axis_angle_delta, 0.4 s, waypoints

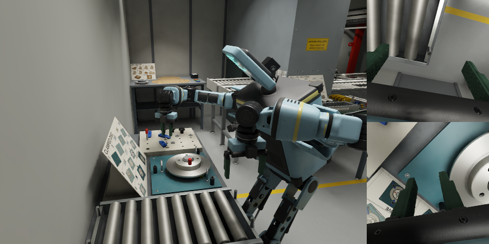R 512 -288 139, -1 1 -100, -72 70 1, 34. L 438 279 199, 0 0 -100, -97 23 0, 110. Base. Camera 886 806 622, -37 -86 -34, -92 40 -1

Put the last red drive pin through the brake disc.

right position: 2.5 -14.3 -0.1; rotation: -0.02 0.00 -1.00 10.7
left position: 0.0 0.0 0.0
base: 0.0 0.0 0.0
